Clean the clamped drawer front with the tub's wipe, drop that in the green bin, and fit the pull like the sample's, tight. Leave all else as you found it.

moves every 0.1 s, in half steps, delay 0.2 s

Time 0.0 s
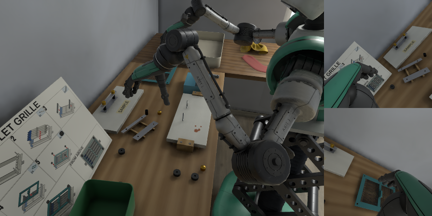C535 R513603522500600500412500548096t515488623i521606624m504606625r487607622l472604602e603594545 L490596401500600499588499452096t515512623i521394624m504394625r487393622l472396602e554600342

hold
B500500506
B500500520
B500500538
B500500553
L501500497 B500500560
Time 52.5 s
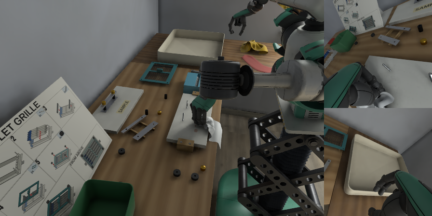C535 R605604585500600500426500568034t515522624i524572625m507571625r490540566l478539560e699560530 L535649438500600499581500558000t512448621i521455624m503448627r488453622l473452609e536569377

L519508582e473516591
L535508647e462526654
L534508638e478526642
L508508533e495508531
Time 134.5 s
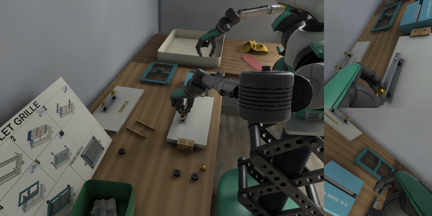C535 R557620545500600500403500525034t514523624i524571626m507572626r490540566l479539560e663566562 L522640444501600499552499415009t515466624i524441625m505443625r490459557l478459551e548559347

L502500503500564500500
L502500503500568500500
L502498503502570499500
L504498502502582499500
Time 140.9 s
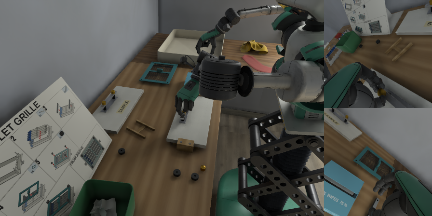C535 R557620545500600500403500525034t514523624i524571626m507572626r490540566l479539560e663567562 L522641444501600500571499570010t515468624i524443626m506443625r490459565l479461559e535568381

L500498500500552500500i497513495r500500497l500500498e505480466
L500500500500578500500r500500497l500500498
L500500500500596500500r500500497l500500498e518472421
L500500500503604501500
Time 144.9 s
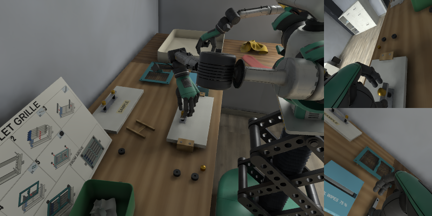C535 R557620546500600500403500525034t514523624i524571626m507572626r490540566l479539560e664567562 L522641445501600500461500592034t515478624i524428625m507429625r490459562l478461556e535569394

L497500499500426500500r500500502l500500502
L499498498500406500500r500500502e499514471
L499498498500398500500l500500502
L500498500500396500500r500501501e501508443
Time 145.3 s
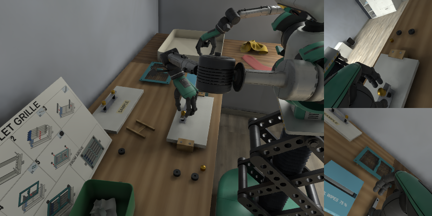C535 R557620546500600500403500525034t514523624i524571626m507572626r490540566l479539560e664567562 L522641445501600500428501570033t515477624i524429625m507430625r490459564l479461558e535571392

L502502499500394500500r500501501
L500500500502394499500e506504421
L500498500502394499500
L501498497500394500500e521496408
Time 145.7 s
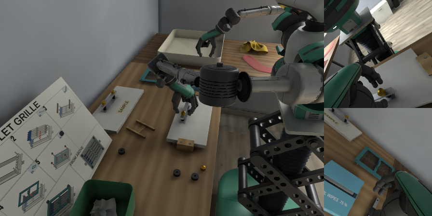C535 R557620546500600500403500525034t514523624i524571626m507572626r490540566l479539560e663567562 L522641445500600499400500500033t515477624i524429625m507430625r490460566l478461560e535573381

L502500499500394500500
L502500499502394499500e533486412
L502500499503394501500
L502500499501396502500
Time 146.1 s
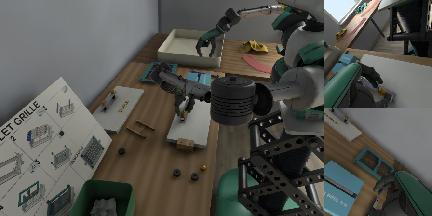C535 R557620545500600500403500525034t514523624i524571626m507572626r490540566l479539560e664567562 L522641444501600499428500430033t515477624i524429625m507430625r490460566l478461560e539572363

L502500499500408500500e534464447
L501498502500420500500e522446475
L500500500499428503500
L502500499500434500500
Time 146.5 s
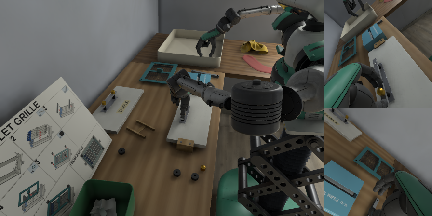C535 R557620545500600500403500525034t514523624i524571626m507572626r490540566l479539560e663567562 L522641444501600499491500400033t515477624i524429625m507430625r490460566l478461560e546567348

L503500501500438500500e507488491
Re502496499 L503500501500438500500e507522489
L500502500500430500500e499552487
L496498498500416500500
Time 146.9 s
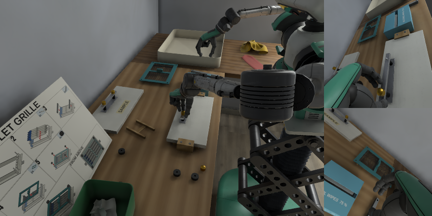C535 R557620546500600500403500525034t514523624i524571626m507572626r490540566l479539560e663567562 L522641444501600500537499407033t515477624i524430625m507430625r490460566l478461560e549559347

L496500498498402501500
L497496502499394503500
L499500503499392503500t500496500i500504500m500504500
L499500503498394501500i500505500m500505500
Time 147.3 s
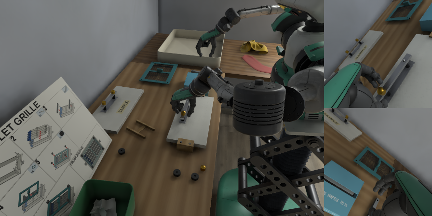C535 R557620545500600500403500525034t514523624i524571626m507572626r490540566l479539560e663567562 L522641444502600500585499447033t515477624i524430625m507430625r490460566l479461560e547566347

L500500500497394499500t499496500i500505500m500505500e461512598
L500500500497392499500t499497500i500505500m500505500
L502498499497400499500t500497500i500505500m500505500e478518591
L503500501497418499500t500496500i500505500m500505500e485498572
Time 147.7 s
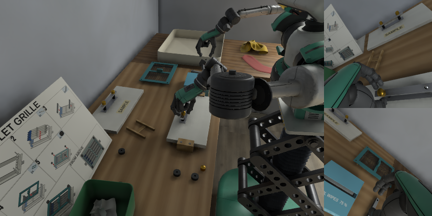C535 R557620545500600500403500525034t514523624i524571626m507572626r490540566l479539560e663566562 L521641444501600501598499521023t515473624i524435625m507435625r490460566l479461560e538570364

L502500499497442499500t500496500i500505500m500505500e493478554
L500498500497472499500t500496500i500505500m500505500
L502500499500492500500t500501500i500506500m500505500
Lt500498499i499502499m499502499
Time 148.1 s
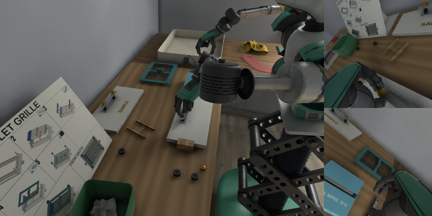C535 R557620546500600500403500525034t514523624i524571626m507572626r490540566l479539560e663566562 L522641444501600500574499567014t515470624i524441626m507441625r490460566l479461560e535570379

Lt501490497i499504498m499504497r500500498l500500498
L501500502499510498500t502483495i498507497m499506496r500500497l501500497
L500498500499530498500t501485496i499506497r500500497
L499498498500556500500t501488497m500505498r500500497l501499497e507480461
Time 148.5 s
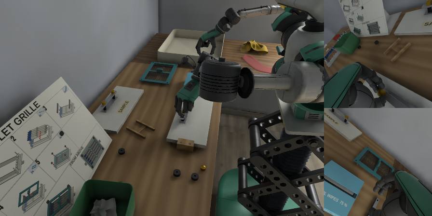C535 R557620545500600500403500525034t514523624i524571626m507572626r490540566l479539560e663566562 L522641444501600500574499568011t515468624i524443625m506443625r490460565l478461559e535569380

L499498498501582502500r500500497
L499498498501598502500t501487496i498507498r500500497l500500498e521476419
L497498499500604500500t501485495m500506497r500500497l500500498
L498498501500606500500t501484495i498509497m500507497l500500498e537488406
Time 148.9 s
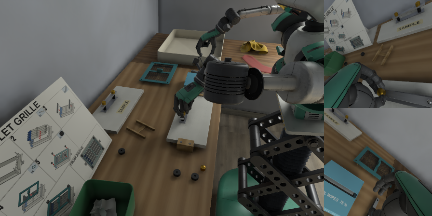C535 R557620546500600500403500525034t514523624i524571626m507572626r490540566l479539560e664566562 L522641445501600500596499527010t515468624i524442625m506443625r490460561l479460555e536566373

L500498500502606499500t501483494r500499497l500499498
L500500500503606501500l500499498e544494418
L500500500502602499500
L500500500502596499500t500484495r499499499l500499499e523470472
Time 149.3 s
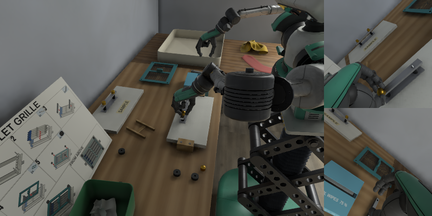C535 R557620545500600500403500525034t514523624i524571626m507572626r490540566l479539560e664566562 L522641444502600499588498453009t516467624i524442625m506443625r490459558l479460553e543564354

L501500502502582499500
L501498502502568499500
L500498500502564499500r500498499e500518493
L500498500503568501500e494554494
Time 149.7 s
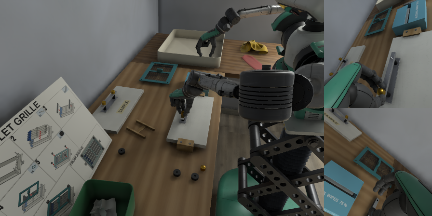C535 R557620545500600500403500525034t514523624i524571626m507572626r490540566l479539560e664566562 L522641445501600499542499409009t515467624i524443625m506443625r490458556l478458551e549559347

L501498502503572501500e491574496
L501496502503578501500e486570511
L500496500502588499500
L503496501501600502500
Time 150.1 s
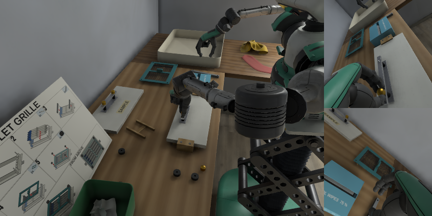C535 R557620545500600500403500525034t514523624i524571626m507572626r490540566l479539560e663566562 L522641444501600500494500400009t515467624i524443625m506443625r490457556l478458551e548567346

L503496501501606502500
L501496502502606499500e463512583
L501498502502606499500
L502496499501608502500e471498595
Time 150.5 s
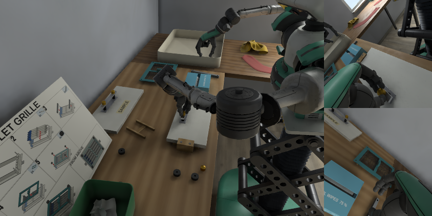C535 R557620546500600500403500525034t514523624i524571626m507572626r490540566l479539560e663566562 L522641444501600500430501429009t515467624i524442625m506443625r490457556l478458551e542576356

L502496499499608503500e479488592
L502498499499606503500e483482592
L502498499499606503500
L502496499499606503500e496488570
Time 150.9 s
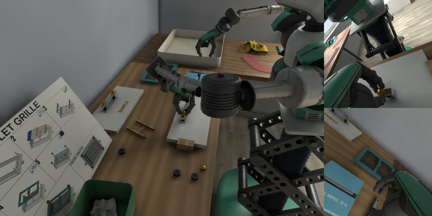C535 R557620545500600500403500525034t514523624i524571626m507572626r490540566l479539560e663566562 L522641445501600501400501498009t515467624i524442625m506443625r490457556l478458551e536576375

L500498500498606504500
L500498500498604504500t500487495i498508497m500505497e502472546
L499498498499590503500t500495499i499503499m500502499e502466531
L499498498499570503500t500501500i500499500m500499500e502466520
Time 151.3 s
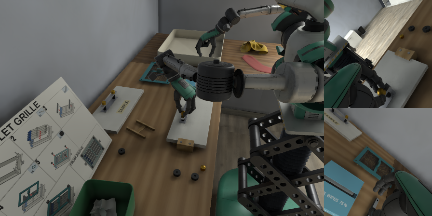C535 R557620545500600500403500525034t514523624i524571626m507572626r490540566l479539560e663566562 L522641445502600501426501568009t515467624i524442625m506443625r490457556l478458551e535574389

L499498498499540503500t500501500i500499500
L499498498499516503500t499502500i500499500m500499500
Lt499502500i500499500m500498500
L499500498498500501500t500505500i500494500m500494500r500501501l500500501
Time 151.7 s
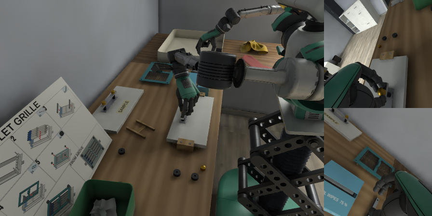C535 R557620546500600500403500525034t514523624i524571626m507572626r490540566l479539560e663566562 L522641445502600501461500592013t516469624i525440626m507442625r490457556l478458551e535569394

L499500498t500508500i499490499m500487499r500502504l501502503
Lt500506500i499492500m500490500r500501503l500501503
Lm500495500r500501506l501502505
L500500500500496500500
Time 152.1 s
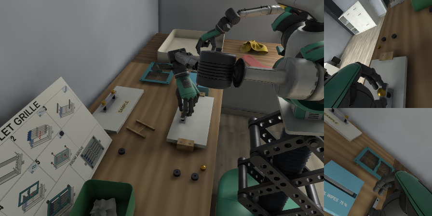C535 R557620546500600500403500525034t514523624i524571626m507572626r490540566l479539560e664566562 L522641444501600500461501592028t515475624i524432625m507432625r490459558l478460553e535568394

L500500500500476500500l500500503e501500497
L500498500500452500500r500500502l500500502
L500498500500422500500r500500502
L500500500500400500500r500500502e498516466
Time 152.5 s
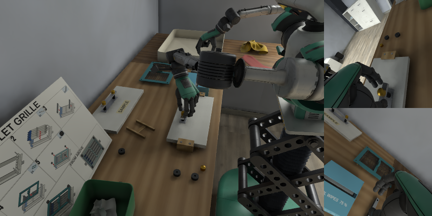C535 R557620546500600500403500525034t514523624i524571626m507572626r490540566l479539560e664566562 L522641444501600500451501587032t515477624i524430626m507430625r490459563l478461558e535568394

L499500498500388500500l501500501
L499498498500386500500r500501501e501508432
L502498499502386499500
L500498500502386499500e513500408
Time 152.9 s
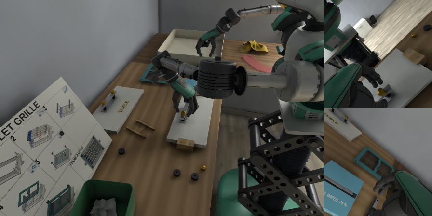C535 R557620546500600500403500525034t514523624i524571626m507572626r490540566l479539560e663566562 L522641444501600500405501532032t515477624i524430626m507430625r490459565l479461559e535572387

L500498500500386500500
L502498499500386500500e528490399
L502500499502386499500
L500498500502386499500e540480408
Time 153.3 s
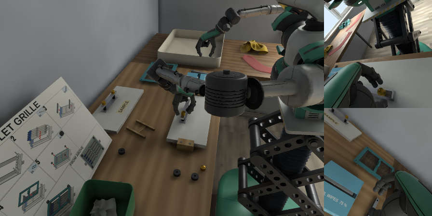C535 R557620545500600500403500525034t514523624i524571626m507572626r490540566l479539560e664566562 L522641444501600499412500452032t515477624i524430626m507430625r490460566l479461560e537572370

L500498500501394502500
L502498499501402502500e535456446
L503500501501412502500
L503498501500426500500e516442488
